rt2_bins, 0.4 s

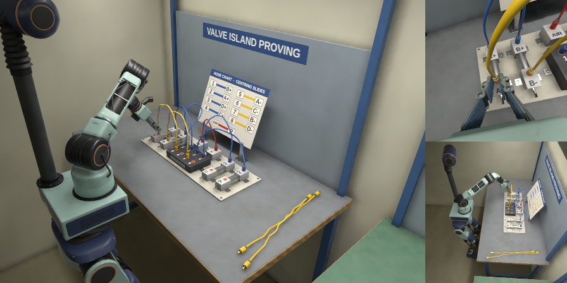R 543 460 88, 59 1 -81, 2 -100 0, 16. Base. Camera -257 -981 899, 56 67 -48, 77 -63 2

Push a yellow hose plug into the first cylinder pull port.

0 128 128 119 128 130 128 255 128 128 128
